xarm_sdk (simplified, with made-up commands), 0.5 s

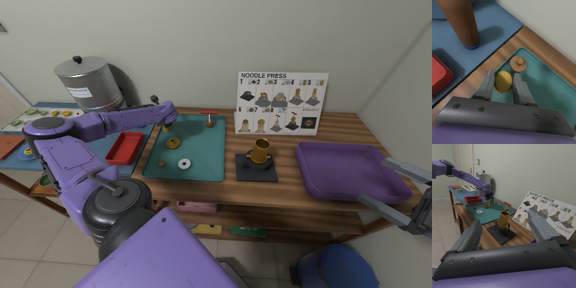R 480 -80 293, 6 100 -7, 94 -3 35, 94. L 400 695 64, 20 66 -72, 96 -28 0, 38. Base. Camera 107 54 612, 49 46 -74, 69 -73 0
right.set_servo_cartesian([480.4, -80.1, 293.1, 101.2, -68.9, 166.2])
right.set_gripper_position(850)
left.set_servo_cartesian([400.4, 695.4, 63.9, 179.9, -43.6, 73.6])
left.set_gripper_position(340)
base.move(0.0, 0.0, 0.0)

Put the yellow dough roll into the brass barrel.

right.set_servo_cartesian([480.5, -79.9, 293.1, 101.2, -68.9, 166.2])
left.set_servo_cartesian([409.7, 675.9, 107.4, 179.9, -43.5, 68.8])
left.set_gripper_position(323)
